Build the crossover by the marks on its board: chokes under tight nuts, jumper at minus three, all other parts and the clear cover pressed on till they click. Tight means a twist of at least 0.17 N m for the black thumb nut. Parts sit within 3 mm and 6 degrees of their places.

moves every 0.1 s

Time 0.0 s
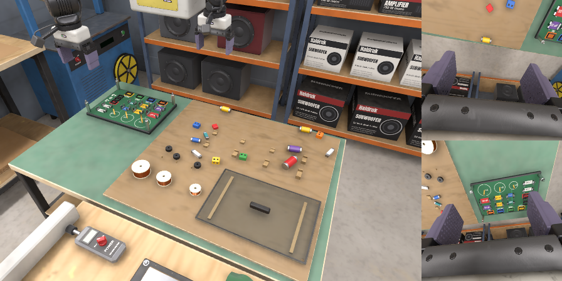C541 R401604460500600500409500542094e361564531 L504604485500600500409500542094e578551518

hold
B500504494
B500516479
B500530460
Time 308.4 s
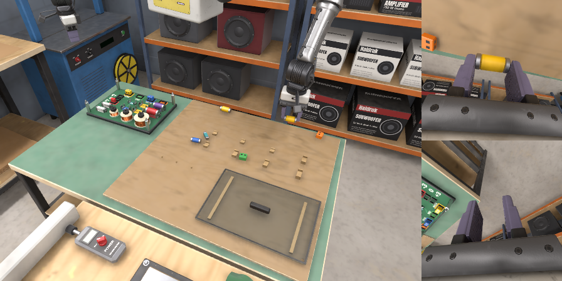C541 R346631576500600500448500586032e332574656 L571663471501600501406500534045e598553514

L435498496
L436500498500501500500
L436501500500501500500
L436500502
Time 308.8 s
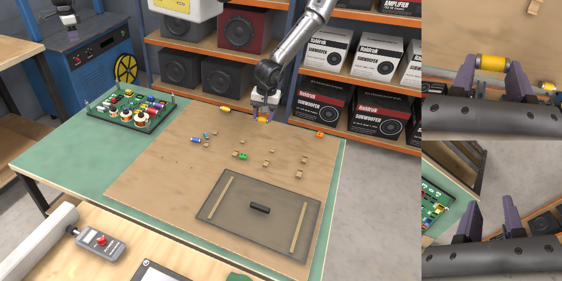C541 R346631576500600500448500586032e332574656 L545663470501600500407500536045e594561504

L436500505500501501500
L436500507
L437500510500501500500
L437500512500501500500
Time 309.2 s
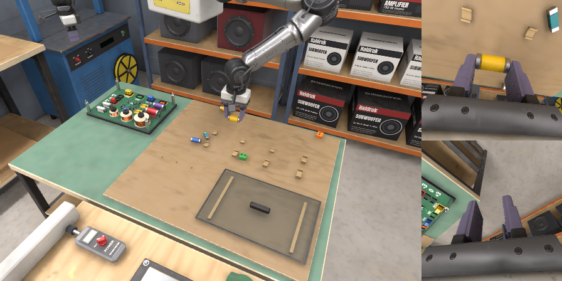C541 R346631576500600500448500586032e332574656 L519663472500600500407500537045e585572491

L437501515500502500500
L438500517e458531467
L439500520e454528468
L440500521500501501500
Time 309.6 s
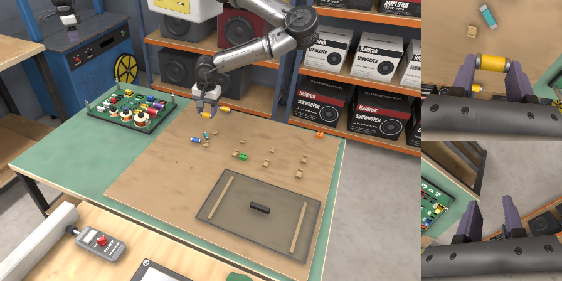C541 R346631576500600500448500586032e332574656 L494663479501600500408500538045e569585477

L441500524
L442500527501501500500
L443500529501501500500e439526481
L444500530500501500500
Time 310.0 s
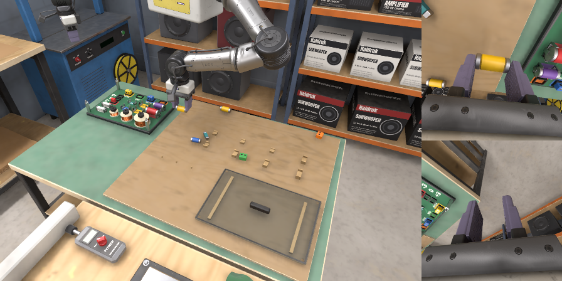C541 R346631576500600500448500586032e332574656 L469663489500600501408500540045e546596467

L445500532
L446500535500501500500
L447501537
L450502537500501501500e435519507
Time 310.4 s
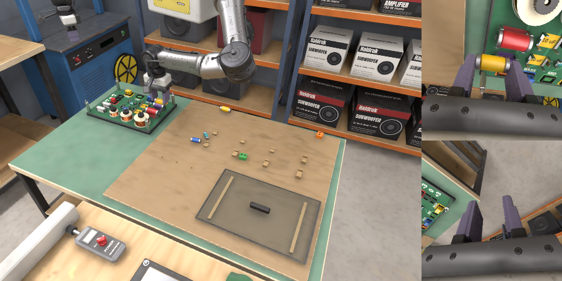C541 R346631576500600500448500586032e332574656 L447663503501600500409500541045e519607465

L455503535500501501500e442515509
L462505531
L472508524500501500500
L481509517
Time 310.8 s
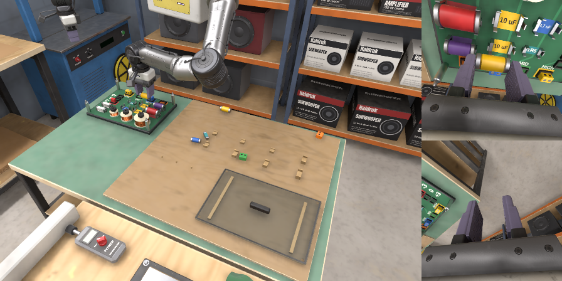C541 R346631576500600500448500586032e332574656 L431665515500600500409500542045e498613469

L491506509
hold
hold
hold
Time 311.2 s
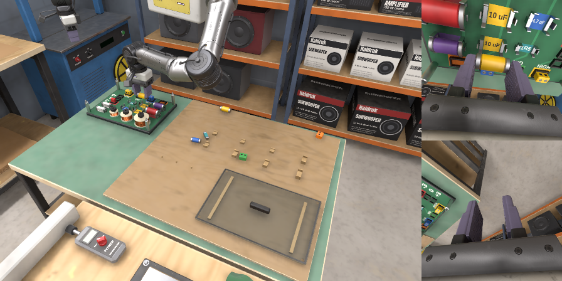C541 R346631576500600500448500586032e332574656 L428667518500600500409500542045e495614471

hold
L500503499502500503500
L501506499503500506500
L501509499503500507500
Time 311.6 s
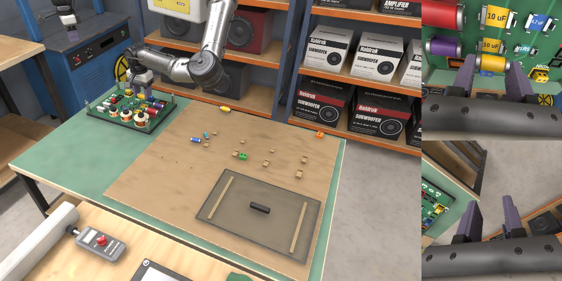C541 R346631576500600500448500586032e332574656 L428668517496600502409496542045e498615471

L500511500502500505500
L499511500501500503500
L500509500
L500507500
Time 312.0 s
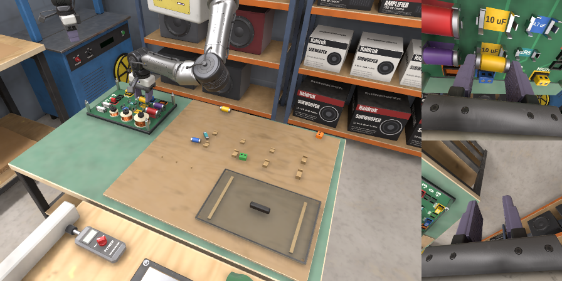C541 R346631576500600500448500586032e332574656 L428672518491600504410490542045e501618472

L500505500
L500503500
L501501500500500499500
L500502500498500495500
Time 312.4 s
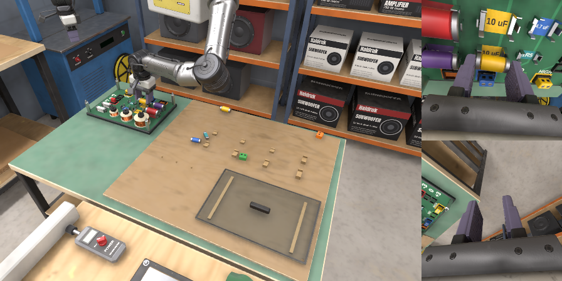C541 R346631576500600500448500586032e332574656 L429674517492600504410491542045e501618472

L499502500496500491500
L498502500496500493500
L499502500
hold
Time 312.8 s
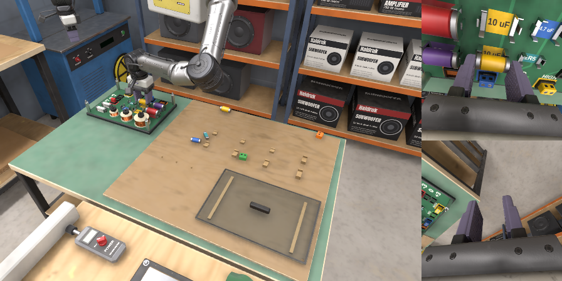C541 R346631576500600500448500586032e332574656 L428674518500600500409500542045e496618473

hold
hold
L500505500
L500509500e499500501
L500512499
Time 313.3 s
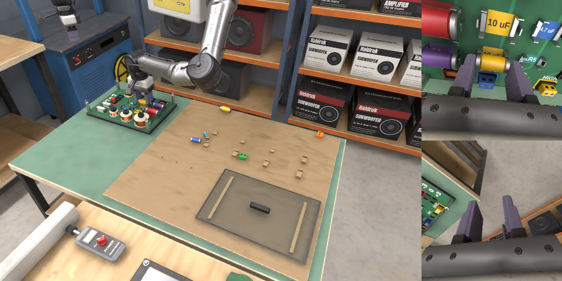C541 R346631576500600500448500586032e332574656 L428675518500600500409500542045e496618473

L500512499
L500510499
L500509499
L500507499
L500504499
L500501500
L500500500
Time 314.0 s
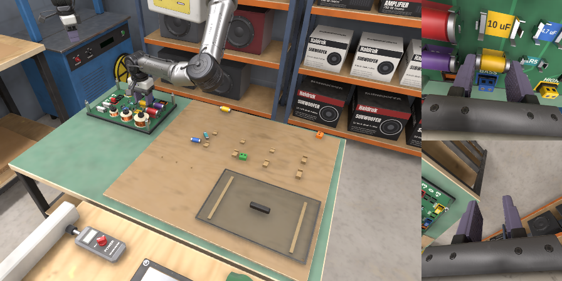C541 R346632576500600500448500586032e332574656 L428676518500600500409500542045e496618473

L500499500
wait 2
L500501499
L500503499
L500502499
L500501499500500500510
L500500499500500500507
hold
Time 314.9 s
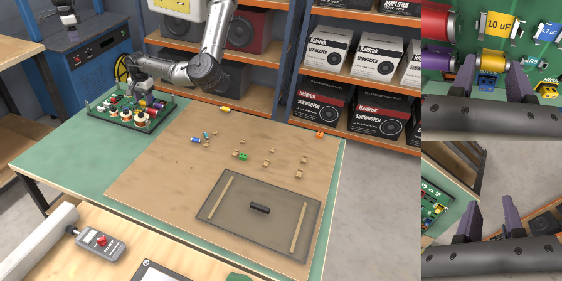C541 R346631576500600500448500586032e332574656 L428676518500600500409500542045e496618473

hold
hold
hold
hold
hold
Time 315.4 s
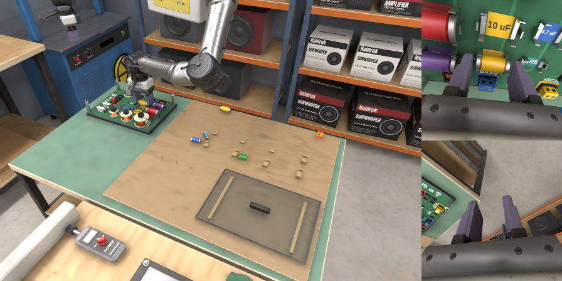C541 R346631576500600500448500586032e332574656 L428676517500600500409500542052e496618473

L500491500
L503483499500501500495
L514482489500504500500
L529488478500509499500
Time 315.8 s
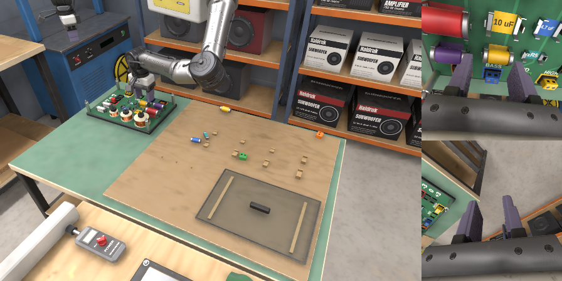C541 R346631576500600500448500586032e332574656 L432670515500600500411500545052e498616471

L541493468500513499500e545478482
L547496464500515500500e553474483
L548498462500516500500
L549499462500516500500
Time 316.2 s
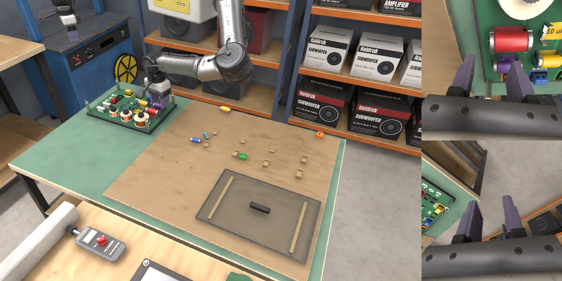C541 R346631576500600499448500586032e332574656 L451669500500600500423500564047e519606465

L548500463500516499500
L549500463500516499500
L549500462500517500500
L549501462500517500500e553471509
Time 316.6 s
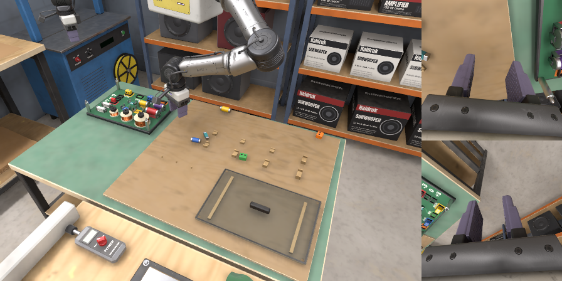C541 R346631576500600499448500586032e332574656 L471669485500600500440500580047e543596466

L549503462500516500500
L547505463500516500500
L543509467500515499500
L537512472500513499500
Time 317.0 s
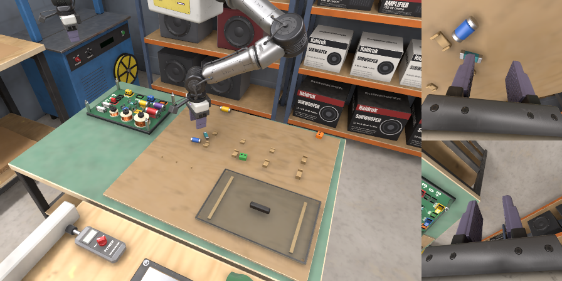C541 R346632576500600500448500586032e332574656 L490672471500600500459500591047e560587472

L525515480500510500500
L515516488500508500500
L506511495
hold
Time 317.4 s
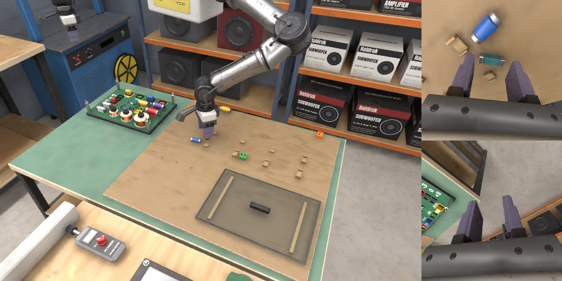C541 R346631576500600500448500586032e332574656 L495677467500600501467500594047e564586474

hold
hold
L500500500
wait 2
L500505500
L500509500499501500500
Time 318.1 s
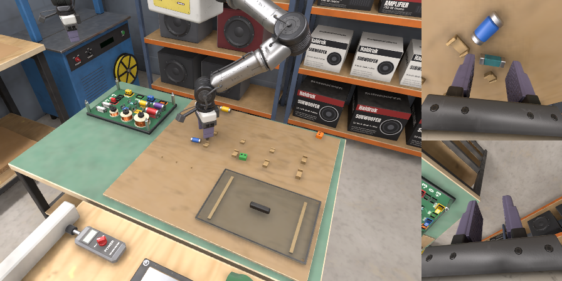C541 R346631576500600500448500586032e332574656 L496678466500600500467500594047e564587474

L500511500
L501509500
L501505499
L500503500500500500460
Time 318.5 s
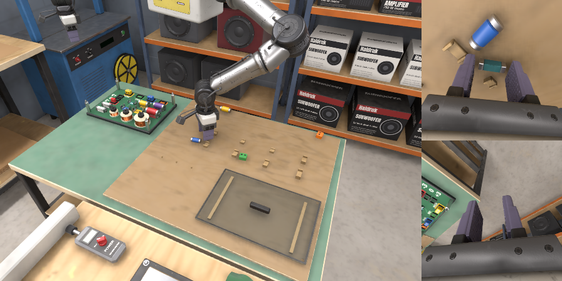C541 R346631576500600500448500586032e332574656 L495680467500600499468501595046e563588474

L500503500500499500460
L501503500501499500460
L501502500501500500500
L500502503501501500462
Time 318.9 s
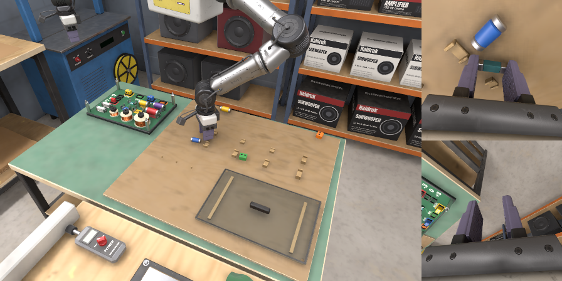C541 R346631576500600500448500586032e332574656 L496680466500600499468501595037e563588474

hold
hold
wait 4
L500491500
L498481501500499500500
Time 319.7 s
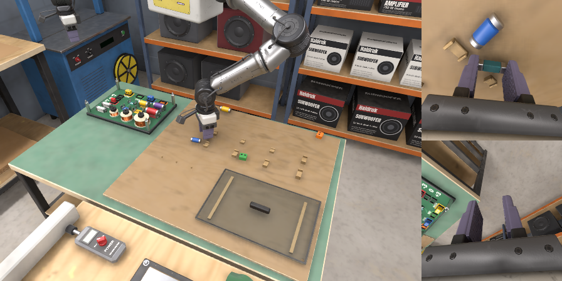C541 R346631576500600500448500586032e332574656 L496678467500600499468501595037e563588474

L490471506500497500500
L479468515501495500500e495493495
L464474524500491500500e480501488
L454483532500487500500e465510483
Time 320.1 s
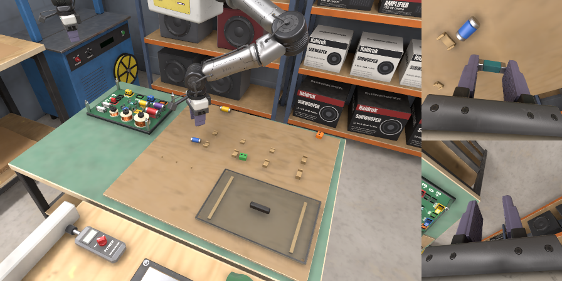C541 R346631576500600500448500586032e332574656 L485667473500600499459501591037e561585472

L447491536500485500500e454518481
L446496537500485500500e448523483
L447499537501485500500e444524486
L447500537501485500500e441524490
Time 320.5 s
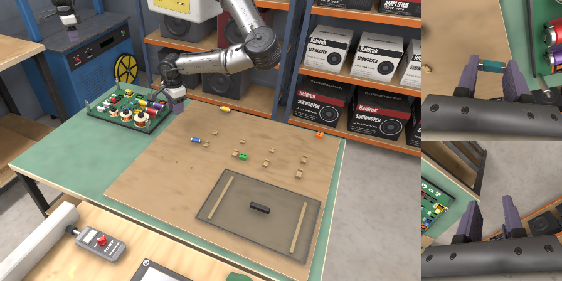C541 R346631576500600500448500586032e332574656 L463665488501600500440500580037e541594465

L447501537500485500500e438525495
L447501537500485501500e438524500
L447500537500485501500
L448500537500485500500
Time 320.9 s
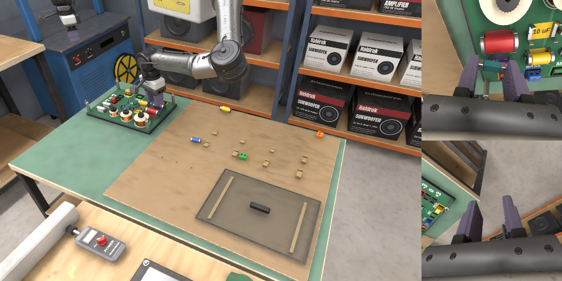C541 R346631576500600500448500586032e332574656 L441666503500600500424500565037e515604464

L447500537500485500500
L448501537500486500500
L453503533500487501500e446515520
L459505529500488501500
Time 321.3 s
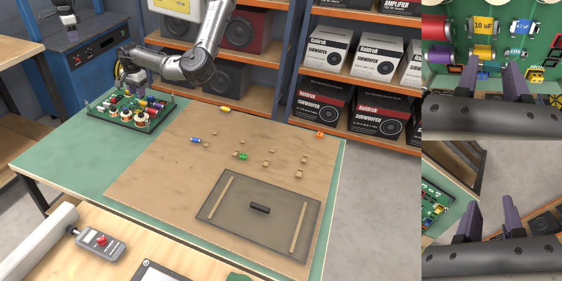C541 R346631576500600500448500586032e332574656 L421666517500600500413501549037e491612471

L470507521500491501500
L480509515500494500500
L490507507500497500500
hold
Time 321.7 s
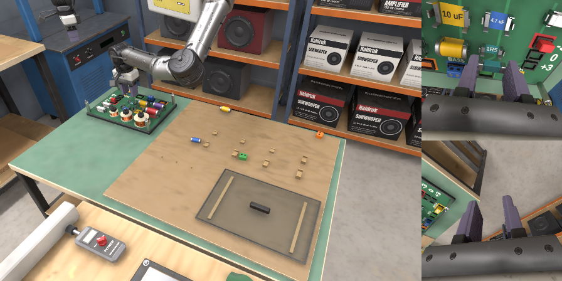C541 R346631576500600500448500586032e332574656 L413669522501600500409501542037e481616477

hold
hold
hold
L501502500502499504500
